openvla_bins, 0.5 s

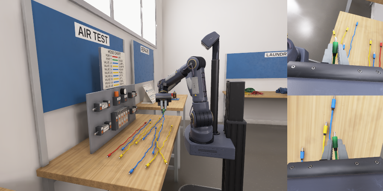R 209 162 1812, 6 88 47, 99 -1 -10, 12. L 135 88 1136, -6 75 -66, -100 1 10, 12. Base. Camera 511, -3 -99 -14

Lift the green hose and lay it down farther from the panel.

131 117 123 108 128 131 0 131 63 132 108 129 129 1 128 128 128
